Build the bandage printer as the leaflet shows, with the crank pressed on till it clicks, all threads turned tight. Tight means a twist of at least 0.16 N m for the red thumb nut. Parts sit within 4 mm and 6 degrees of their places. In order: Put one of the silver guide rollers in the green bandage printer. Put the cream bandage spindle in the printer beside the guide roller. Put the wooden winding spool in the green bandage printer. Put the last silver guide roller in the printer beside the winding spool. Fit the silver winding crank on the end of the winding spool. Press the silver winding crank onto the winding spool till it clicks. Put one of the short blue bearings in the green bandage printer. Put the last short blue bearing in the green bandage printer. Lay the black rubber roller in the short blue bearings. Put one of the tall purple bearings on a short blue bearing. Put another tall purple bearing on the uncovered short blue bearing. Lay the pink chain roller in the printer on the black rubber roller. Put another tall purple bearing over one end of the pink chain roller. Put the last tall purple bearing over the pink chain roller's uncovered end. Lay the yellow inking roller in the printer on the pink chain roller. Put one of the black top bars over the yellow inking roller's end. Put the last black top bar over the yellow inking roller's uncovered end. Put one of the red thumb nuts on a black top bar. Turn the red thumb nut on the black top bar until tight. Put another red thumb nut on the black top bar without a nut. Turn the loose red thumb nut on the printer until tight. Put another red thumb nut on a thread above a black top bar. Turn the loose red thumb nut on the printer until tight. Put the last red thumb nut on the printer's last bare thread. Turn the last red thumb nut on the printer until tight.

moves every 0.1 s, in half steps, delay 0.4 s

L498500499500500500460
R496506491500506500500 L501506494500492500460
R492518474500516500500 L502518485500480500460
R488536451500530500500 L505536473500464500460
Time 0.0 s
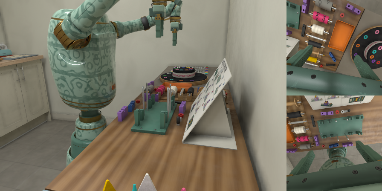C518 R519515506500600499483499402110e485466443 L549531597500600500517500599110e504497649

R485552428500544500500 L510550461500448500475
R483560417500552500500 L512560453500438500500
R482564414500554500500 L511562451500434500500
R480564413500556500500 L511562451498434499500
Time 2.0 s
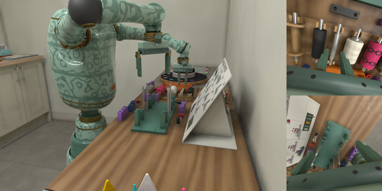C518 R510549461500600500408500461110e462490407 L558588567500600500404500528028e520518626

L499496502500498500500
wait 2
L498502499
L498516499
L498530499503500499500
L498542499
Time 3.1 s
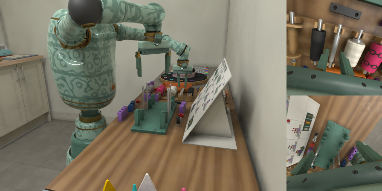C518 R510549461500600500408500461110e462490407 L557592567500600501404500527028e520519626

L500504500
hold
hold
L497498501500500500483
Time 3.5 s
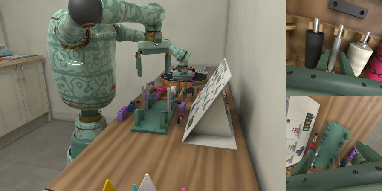C518 R510549461500600500408500461110e462490407 L557600567500600502404500527028e520524624

hold
hold
hold
L500488500
L500466500
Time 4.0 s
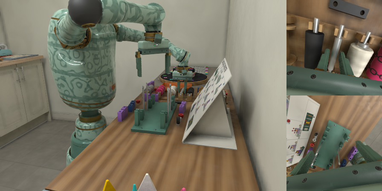C518 R510549461500600500408500461110e462490407 L557600567500600502404500527015e519524624

L498446496500504500500
L490432489500510500500
L479438473500524500500
L466456451500542500500
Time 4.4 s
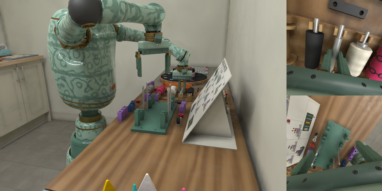C518 R510549461500600500408500461110e462490407 L557599567500600502404500527015e520524624

L455476435500556500500
L447492425499562502500
L445500422499566502500
L445502422499568502500
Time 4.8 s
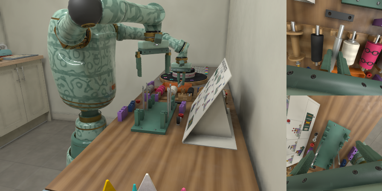C518 R510549461500600500408500461110e462490407 L554586563501600501408500540015e520517625

L444500423500566500500
L444500423500566500500
L445500422499566502500
L445500422497566501500
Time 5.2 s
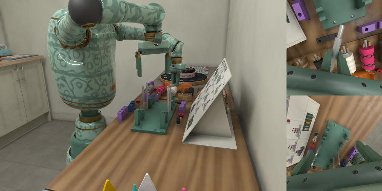C518 R510549461500600500408500461110e462490407 L544585547500600501436499577015e523518616

L445502424498566499500
L447506425498564499500e496526430
L458514439500552500500e492530441
L472526462500532500500
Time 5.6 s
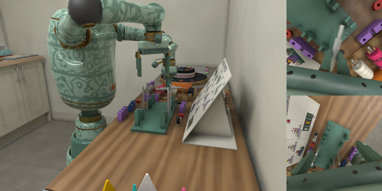C518 R510549461500600500408500461110e462490407 L532585530500600501481499598015e526520603

L487526483498516499500
hold
L497502501
hold
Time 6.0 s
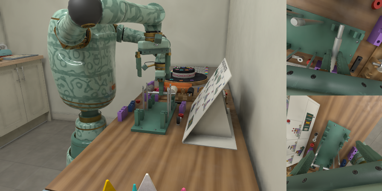C518 R510549461500600500408500461110e462490407 L522587515500600501523499597015e525525588

hold
L501508498502500501500
L501518498
L500522500
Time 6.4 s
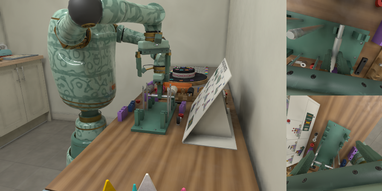C518 R510549461500600500408500461110e462490407 L521590514501600500528500596015e524528586

L500520500
L500520500
L500516500
L499508502
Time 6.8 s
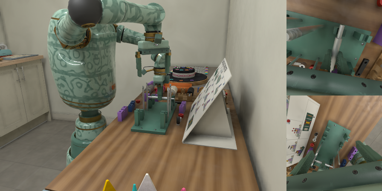C518 R510549461500600500408500461110e462490407 L521593514500600501528499596015e524529585

L499502502
hold
hold
L498500499500498500540
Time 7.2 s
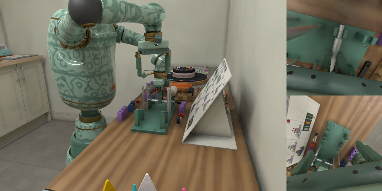C518 R510549461500600500408500461110e462490407 L522597514500600501528499596015e523532585

L498500499502498501540
L499500502502500501532
hold
hold
hold
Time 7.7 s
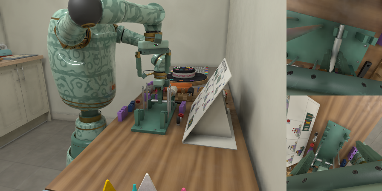C518 R510549461500600500408500461110e462490407 L522597514501600501527499596032e523532585

L500488500
L501468503500498500500
L506458518500486500500
L514462539500468500500
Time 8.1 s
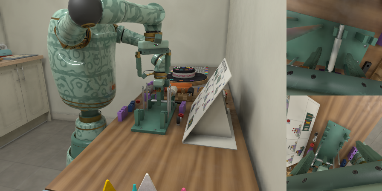C518 R510549461500600500408500461110e462490407 L521597514500600502527498596064e523532585

L524472561500452500500
L530484577500440500500
L533492584500434500500e499486582
L533494584500434500500
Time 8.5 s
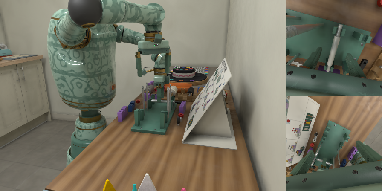C518 R510549461500600500408500461110e462490407 L522592516500600501523498597064e524528587

L532494585500434500500
L532494585500432500500
L532494585500432500500
L535492585501434498500
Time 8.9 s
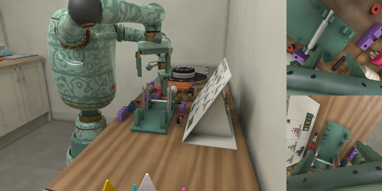C518 R510549461500600500408500461110e462490407 L528588531500600501481499598064e525523602

L533492584501434498500
L533494584500434500500
L528496573500442500500
L520496555500458500500e488454528
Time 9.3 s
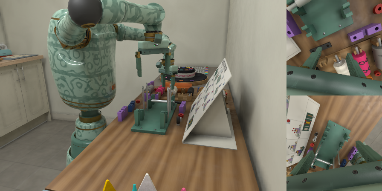C518 R510549461500600500408500461110e462490407 L535587549501600500436500577064e522519619

L512496533502474501500e498440511
L508496514e502464501
Le501490498
hold
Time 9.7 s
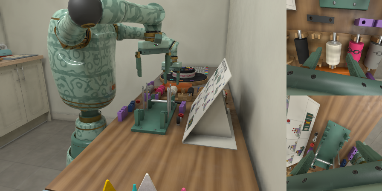C518 R510549461500600500408500461110e462490407 L542585566501600500408501539064e517516632

hold
hold
hold
L498500499
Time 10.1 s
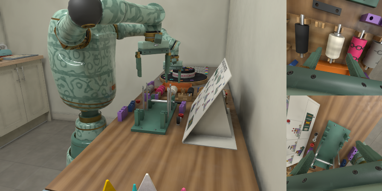C518 R510549461500600500408500461110e462490407 L544585571500600501404500528064e517508634

hold
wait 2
L497514501
L497530501500498500500
L499540502
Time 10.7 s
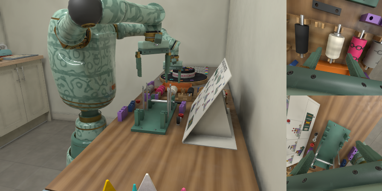C518 R510549461500600500408500461110e462490407 L544585571500600501404500528064e517508633

L501544503
L499548502
L497544501
L499536502
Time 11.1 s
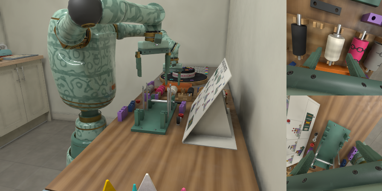C518 R510549461500600500408500461110e462490407 L544589571500600501404500528064e517510633

L500526500
L500514500
hold
hold
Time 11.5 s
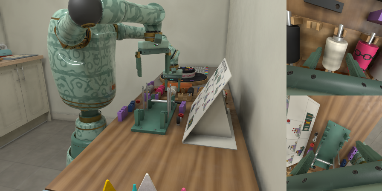C518 R510549461500600500408500461110e462490407 L544598571500600501404500527064e517515631

hold
hold
hold
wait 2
L500498500500500500480
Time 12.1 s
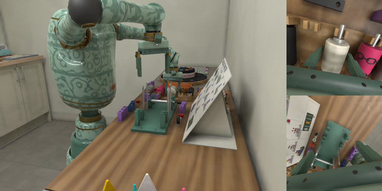C518 R510549461500600500408500461110e462490407 L544602571500600501404500527064e517517631

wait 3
L500488500
L499468502500500500492
L498452499500502500500
L495444492500508500500
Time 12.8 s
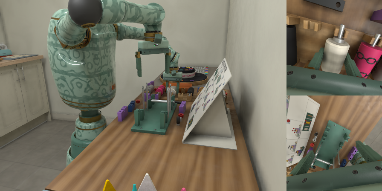C518 R510549461500600500408500461110e462490407 L544602571500600501404500527051e517517631

L489450479500522500500
L482466461500542500500
L477482449502556501500
L475488440500562500500
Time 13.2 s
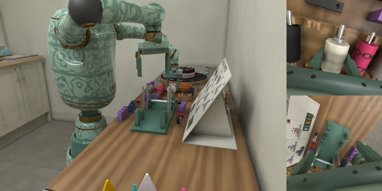C518 R510549461500600500408500461110e462490407 L544598571500600501404500528051e517514632

L474492439500562500500
L473494441500562500500
L473494441499562502500
L473494441499564502500
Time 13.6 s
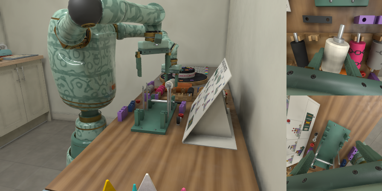C518 R510549461500600500408500461110e462490407 L541589564501600501415500553051e519511628

L473494441498564499500
L473492441498562499500
L473492441500562500500
L474492442500562500500
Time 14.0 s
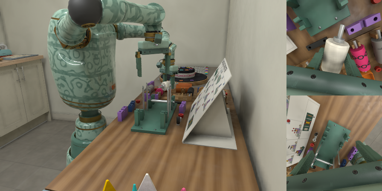C518 R510549461500600500408500461110e462490407 L535587551500600501449499586051e523512618

L477494449500554500500
L482496461500542500500
L488496474498528499500
hold
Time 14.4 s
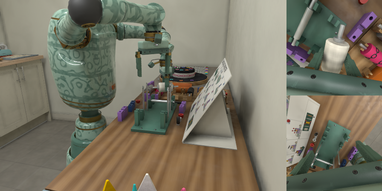C518 R510549461500600500408500461110e462490407 L530586538501600501494499600051e526514607

L498498499500502500500
hold
hold
L501510503
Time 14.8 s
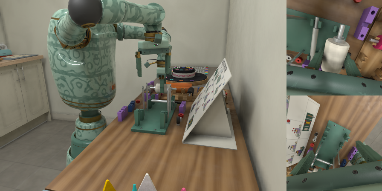C518 R510549461500600500408500461110e462490407 L526586529501600501526499597051e527515599

L501522503
L499528502
L500530500
L500528500
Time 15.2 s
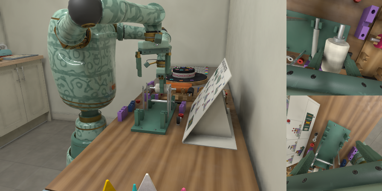C518 R510549461500600500408500461110e462490407 L526586529501600501527499596051e527515599

L499526502
L497522501
L498520499
L500512500
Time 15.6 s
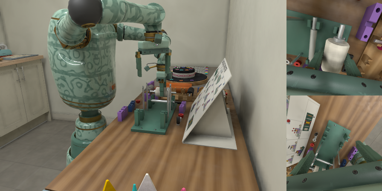C518 R510549461500600500408500461110e462490407 L526591529501600501527499596051e526519599

hold
hold
L499502502502500501510
hold
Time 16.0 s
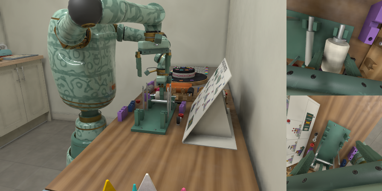C518 R510549461500600500408500461110e462490407 L526597529501600501527499596051e526523598

hold
hold
L500486500
L500466500
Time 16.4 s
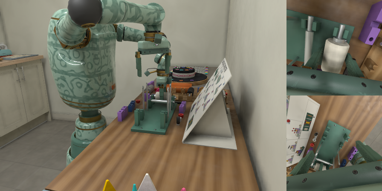C518 R510549461500600500408500461110e462490407 L526597529500600501527499596061e526523598

L500442500
L498426499
L499416502
L499412502
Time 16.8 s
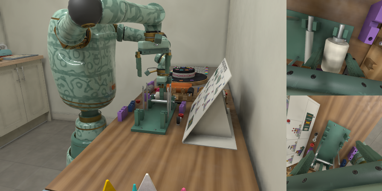C518 R510549461500600500408500461110e462490407 L526597529500600502527498596061e526523598

L499412502
L500414500
L500422500e497452505
L500436500
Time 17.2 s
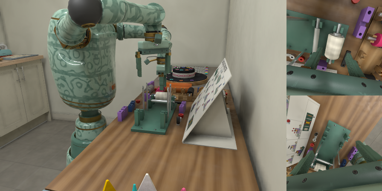C518 R510549461500600500408500461110e462490407 L526580529500600501527499596061e527512599

L497456501
hold
L500496500
L500500500
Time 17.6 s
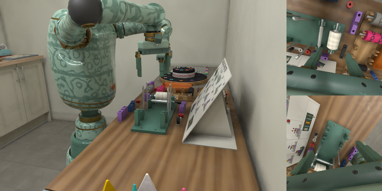C518 R510549461500600500408500461110e462490407 L526564529500600501527499596061e527500600

hold
hold
hold
B499502495
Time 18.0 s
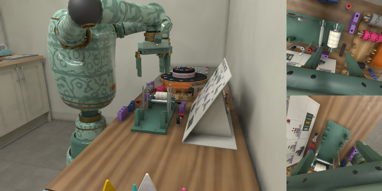C518 R510549461500600500408500461110e462490407 L526558529500600501527499596061e526496600

B498504485
B497507474
R497498501 B496510463
B494514454
B493516445
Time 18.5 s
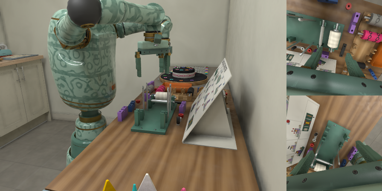C518 R509549461500600500408500462110e462490407 L526558528500600501528499596061e526496600

B492518438
B492520431
B492522426
B491523422
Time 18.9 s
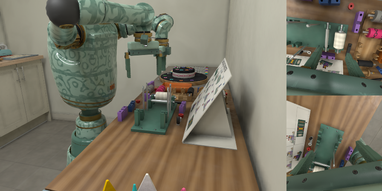C518 R498549456500600500404500473110e447490408 L523558521500600501539499592061e531496593

B491523420
B491523419
B491523420
B491522423
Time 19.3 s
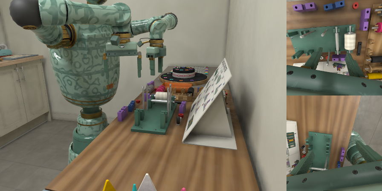C518 R478549451500600500400500494110e419490415 L516558510500600501557499582061e539496579

B491521427
B492520432
B493518438
B493516445
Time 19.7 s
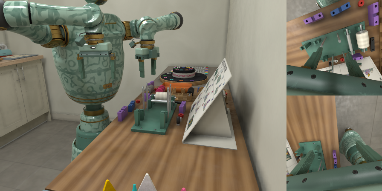C518 R457549450500600500401500515110e388490429 L506558500501600501573499568061e544496561

B494513454
B496510464
B497507475
L501500498 B498504486
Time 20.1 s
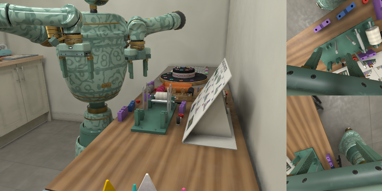C518 R435549455500600500407500537110e365490448 L494558492501600501587499550061e544496544

hold
hold
hold
hold
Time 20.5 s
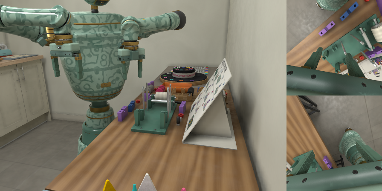C518 R426549458500600500411500546110e354490460 L488558489501600501591499541061e543496535

hold
L518502513500504500473
L537508527500508500500
L561514542500512500500
L578516552500514500500
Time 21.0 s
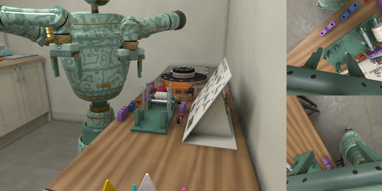C518 R426549458500600500411500546110e353490460 L488558489501600501591499541061e543496535

L586518559500516500500
L587518560500518500500
L587518560501518498500
L587518560501518498500
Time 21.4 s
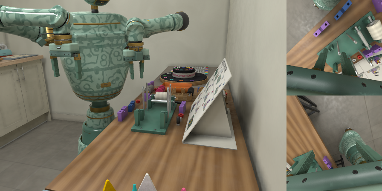C518 R426549458500600500411500546110e353490460 L496560494501600501593499536034e549498541

L587518560501518498500
L587518560501518498500
L586516559502516501500
L586518559502516501500
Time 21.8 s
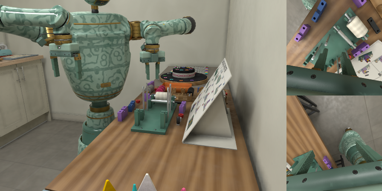C518 R426549458500600500411500546110e353490460 L514564507501600500597499524034e561503561

L586518559501518498500
L586518559501518498500
L586518559501518498500
L588518559501518498500
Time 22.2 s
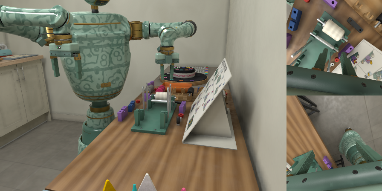C518 R426549458500600500411500546110e353490460 L532568520500600501599500511034e567507583

L587518558500518500500
L586518559500516500500
L586518559501516498500
L586518559501518498500
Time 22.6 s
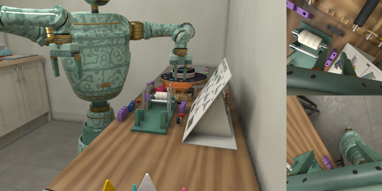C518 R426549458500600500411500546110e353490460 L551572533500600501600500498034e566510602

L584522558500518500500
L580526553498516499500
L558532540499512497500
L532534524501508498500
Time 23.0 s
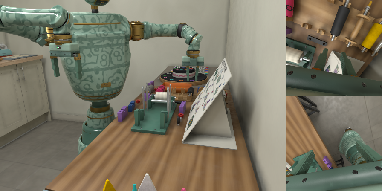C518 R426549458500600500411500546110e353490460 L570576546500600501599500485034e563510616

L513522510
hold
hold
hold
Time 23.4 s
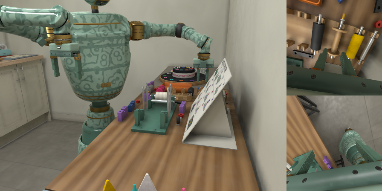C518 R426549458500600500411500546110e353490460 L586582557500600501597500474034e561510622

L497514501
L496530500498500499500
L496542500
L496546502
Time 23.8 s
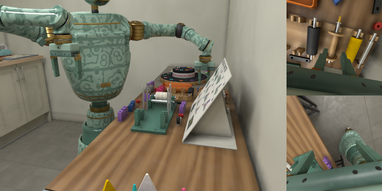C518 R426549458500600500411500546110e353490460 L587585558500600501596500472034e561510622

L497548501
L497546501
L499538502
L500528500
